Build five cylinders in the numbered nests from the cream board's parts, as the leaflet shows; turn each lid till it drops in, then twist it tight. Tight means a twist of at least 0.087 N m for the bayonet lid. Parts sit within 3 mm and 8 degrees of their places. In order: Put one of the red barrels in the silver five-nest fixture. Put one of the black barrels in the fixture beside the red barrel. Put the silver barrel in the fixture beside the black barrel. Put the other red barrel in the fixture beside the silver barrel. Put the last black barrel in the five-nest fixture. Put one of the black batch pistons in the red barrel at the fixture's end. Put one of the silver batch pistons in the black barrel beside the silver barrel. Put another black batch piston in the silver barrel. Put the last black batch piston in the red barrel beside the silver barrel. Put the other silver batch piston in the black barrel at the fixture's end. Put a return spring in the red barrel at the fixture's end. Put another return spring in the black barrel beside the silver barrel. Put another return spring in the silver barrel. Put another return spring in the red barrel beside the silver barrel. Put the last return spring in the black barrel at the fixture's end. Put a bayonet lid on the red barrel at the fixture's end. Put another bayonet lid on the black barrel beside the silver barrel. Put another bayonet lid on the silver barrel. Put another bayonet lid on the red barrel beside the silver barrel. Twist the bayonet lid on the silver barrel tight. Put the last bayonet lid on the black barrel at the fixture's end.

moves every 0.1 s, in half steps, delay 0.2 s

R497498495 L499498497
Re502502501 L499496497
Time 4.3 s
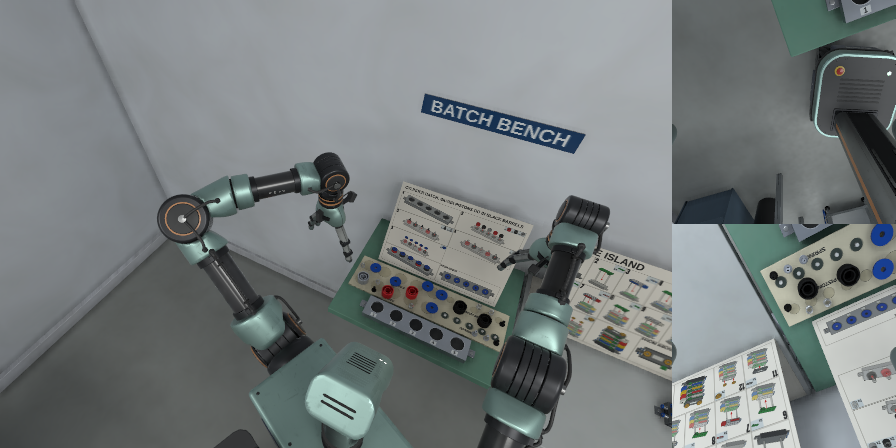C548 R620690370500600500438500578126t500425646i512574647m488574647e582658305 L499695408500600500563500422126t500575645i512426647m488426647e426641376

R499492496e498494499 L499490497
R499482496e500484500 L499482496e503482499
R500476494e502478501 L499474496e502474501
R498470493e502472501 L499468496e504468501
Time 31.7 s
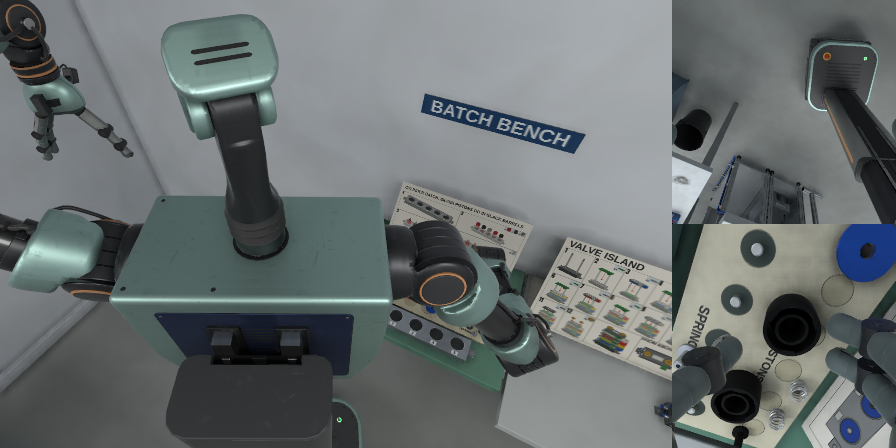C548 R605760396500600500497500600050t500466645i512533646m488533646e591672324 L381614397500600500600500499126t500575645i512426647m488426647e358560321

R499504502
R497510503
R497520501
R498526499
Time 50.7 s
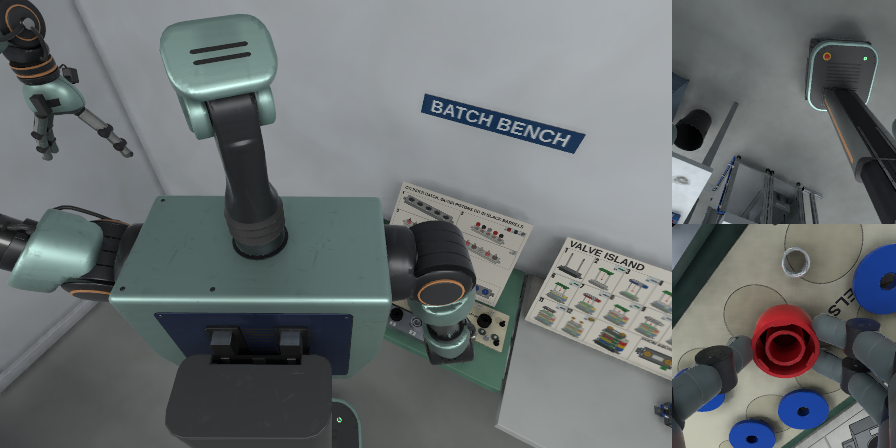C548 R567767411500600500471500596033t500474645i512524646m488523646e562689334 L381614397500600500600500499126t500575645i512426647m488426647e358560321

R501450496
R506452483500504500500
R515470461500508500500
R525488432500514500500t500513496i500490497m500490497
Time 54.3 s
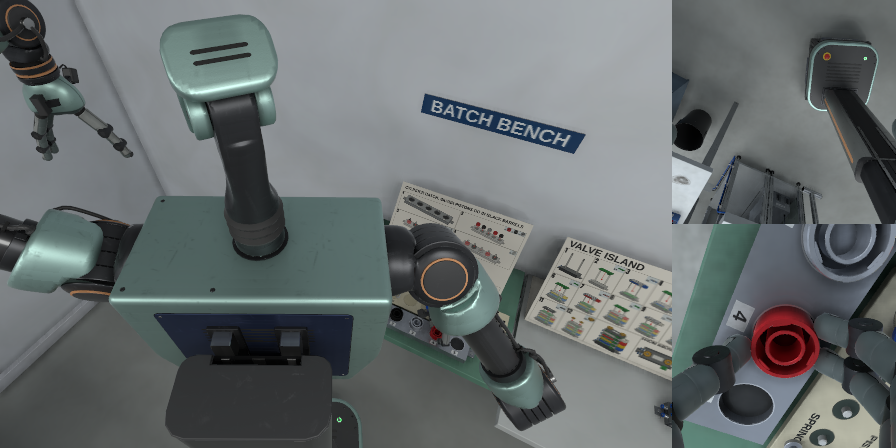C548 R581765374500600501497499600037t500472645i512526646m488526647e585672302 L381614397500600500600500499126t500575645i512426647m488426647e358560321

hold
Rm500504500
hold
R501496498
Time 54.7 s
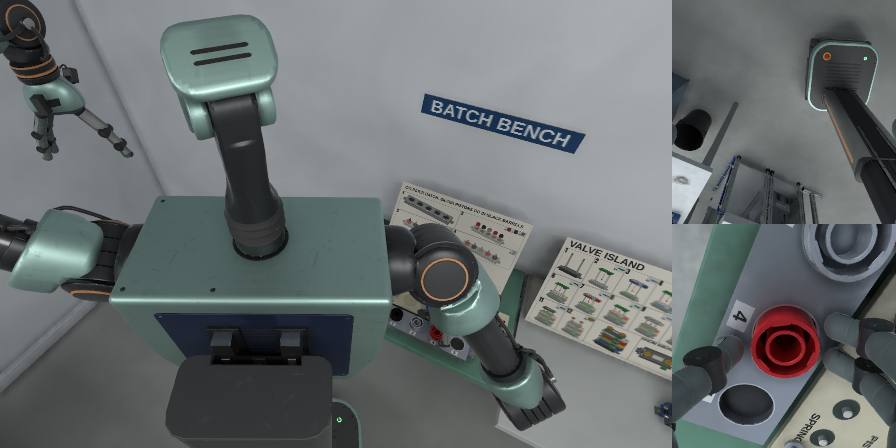C548 R581765374500600501497499600049t500466645i512532646m488533647e585672302 L381614397500600500600500499126t500575645i512426647m488426647e359560321

R501488498
R501478498
R504468501
R510466501
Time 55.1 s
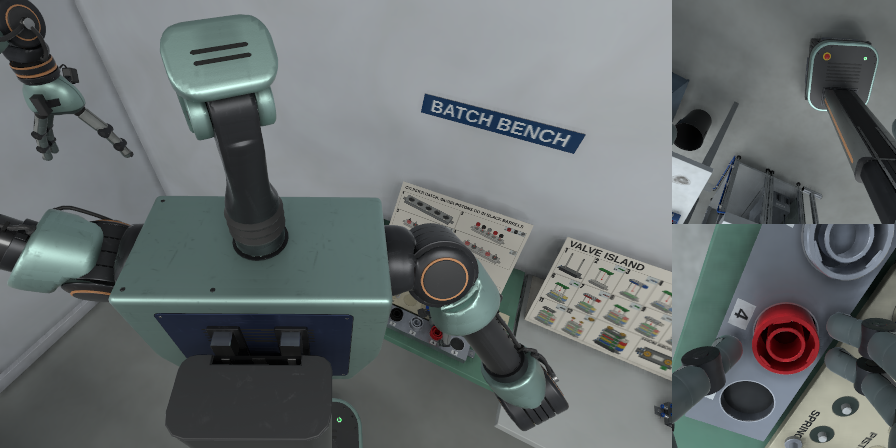C548 R581763374500600501497499600050t500466645i512533646m488533647e587670302 L381614397500600500600500499126t500575645i512426647m488426647e359560321

R535478508
R564490517
R593498525
R612500529
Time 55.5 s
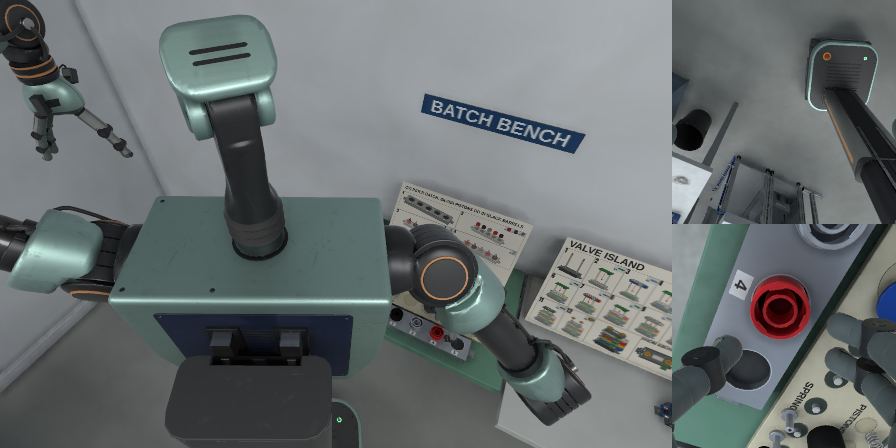C548 R586758375500600501497499600050t500466645i512533646m488533647e593665303 L381614397500600500600500499126t500575645i512426647m488426647e358560321

R618498531500500500500
R612498529
R589500524
R563502515
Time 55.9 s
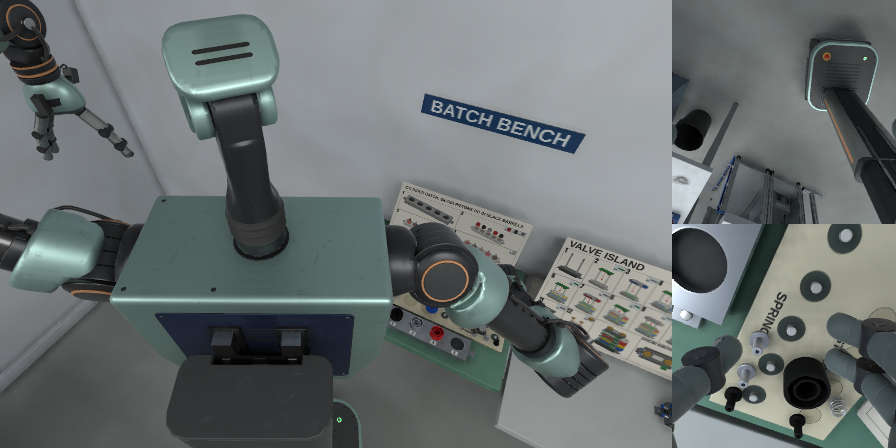C548 R612759383500600501497499600050t500466645i512533646m488533647e601659315 L381614397500600500600500499126t500575645i512426647m488426647e358560321

R532506506
R512508502
R501506498
R499502496498500499500
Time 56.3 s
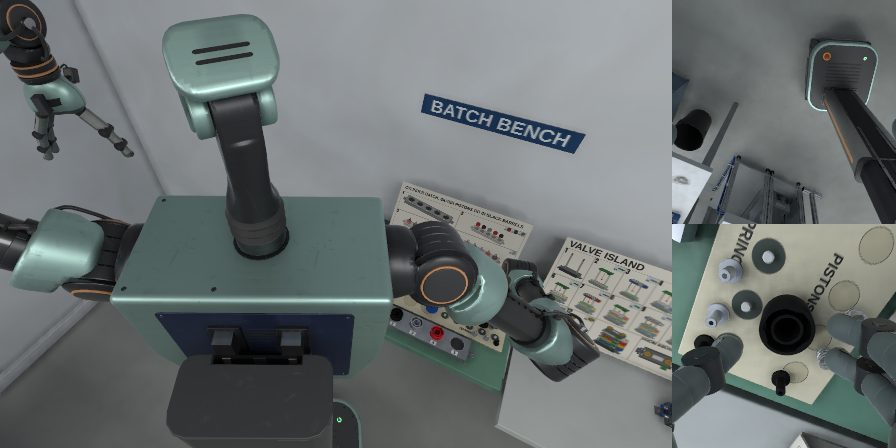C548 R621760385500600501497499600050t500466645i512533646m488533647e601661319 L381614397500600500600500499126t500575645i512426647m488426647e358560321

hold
hold
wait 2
R498498499
hold
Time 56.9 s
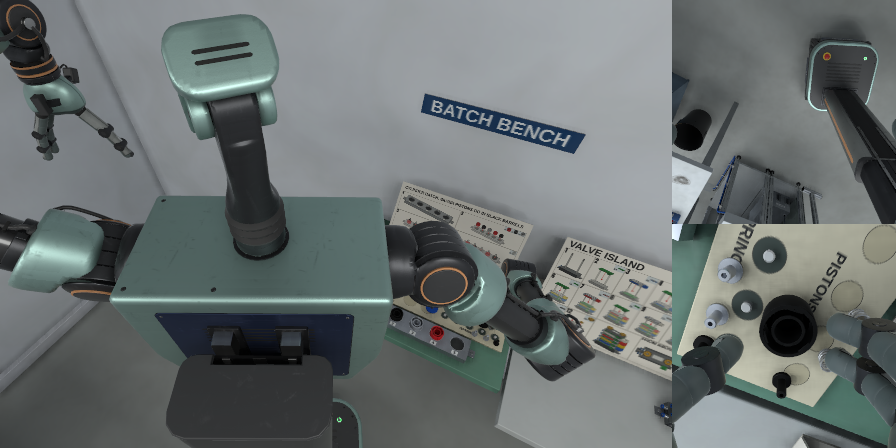C548 R621760385500600500497500600050t500466645i512533646m488533647e600662320 L381614397500600500600500499126t500575645i512426647m488426647e358560321

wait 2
R500502500
R499508502
R500520500
R499528497
R499524497
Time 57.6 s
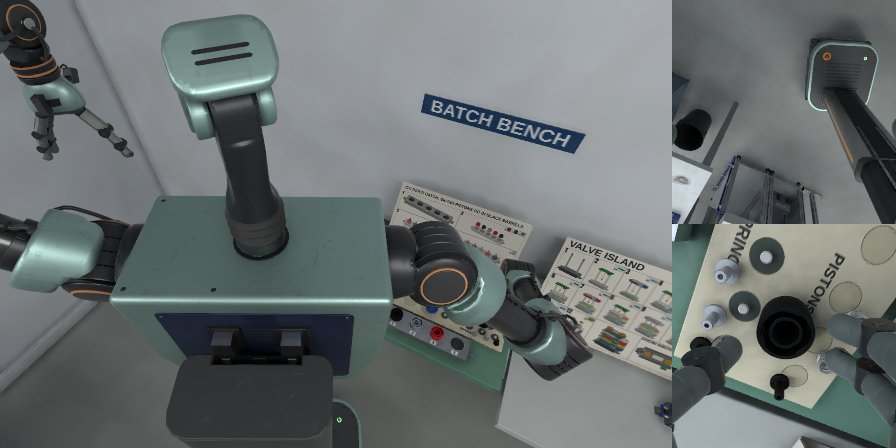C548 R621762386500600500497500600050t500466645i512533646m488533647e598664321 L381614397500600500600500499126t500575645i512426647m488426647e358560321

R499514497
hold
hold
hold
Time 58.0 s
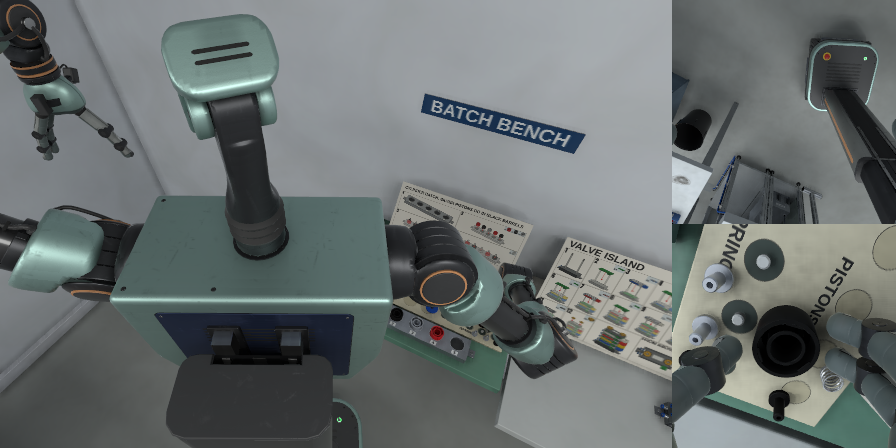C548 R621766385500600500497500600050t500466645i512533646m488533647e596667322 L381614397500600500600500499126t500575645i512426647m488426647e358560321

Rt500504500i500495500m500495500
hold
Rt500504500i500495500m500495500
Rt500504500i500495500m500495500
Rt500504500i500495500m500495500
